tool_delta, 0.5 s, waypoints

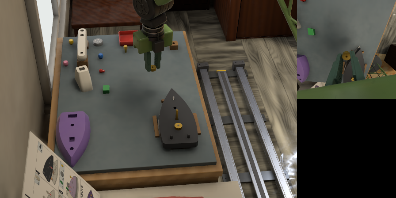R 9 931 1231, -1 100 0, 90 0 44, 21. Base. Camera 1054, 0 65 76, 100 0 0

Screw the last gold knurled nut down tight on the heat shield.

R422530524501499482492
